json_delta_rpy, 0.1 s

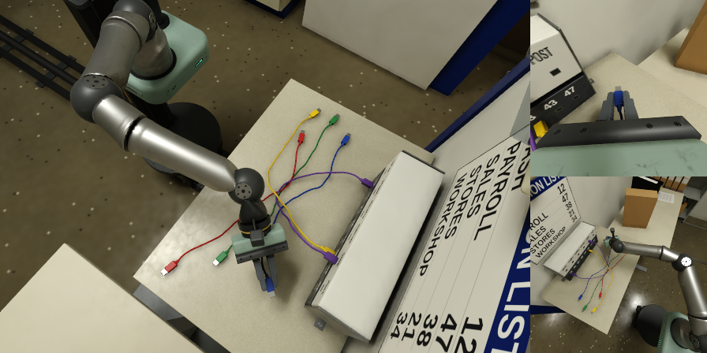R 762 -385 874, 63 -54 -55, -65 -76 0, 15. Base. Camera 758 -434 1569, -19 34 -92, 84 55 3

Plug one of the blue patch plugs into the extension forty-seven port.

{"arm": {"position": {"x": 2.5, "y": 7.1, "z": -0.2}, "rotation": {"roll": 0.4, "pitch": -0.2, "yaw": 3.9}, "grip": 0.00}}
